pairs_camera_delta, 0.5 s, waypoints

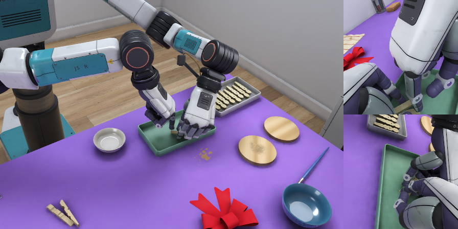R -57 24 811, -40 71 57, 91 31 25, 0, tips 33 78 94, 29 110 116, 5 29 74, -8 26 69, -19 28 64. L 22 46 830, -40 62 67, 8 -71 70, 2, tips 16 -33 122, 16 -63 122, 7 -36 87, -8 -31 79, -18 -32 70. Camera 1357, 9 -75 -66

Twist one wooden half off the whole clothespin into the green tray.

R: position x=+3 y=+9 z=+7 thumb thumb_x=+0 thumb_y=+0 thumb_z=+0 index index_x=+0 index_y=+0 index_z=+0 middle middle_x=+0 middle_y=+0 middle_z=+0 ring ring_x=+0 ring_y=+0 ring_z=+0 little little_x=+1 little_y=+0 little_z=+1 | L: position x=+2 y=+2 z=-1 rotation rx=+0.6 ry=-2.2 rz=-0.5 grip=+1 thumb thumb_x=-1 thumb_y=-1 thumb_z=+0 index index_x=+0 index_y=+0 index_z=+0 middle middle_x=+0 middle_y=+0 middle_z=+0 ring ring_x=+0 ring_y=+0 ring_z=-1 little little_x=+1 little_y=+0 little_z=+0
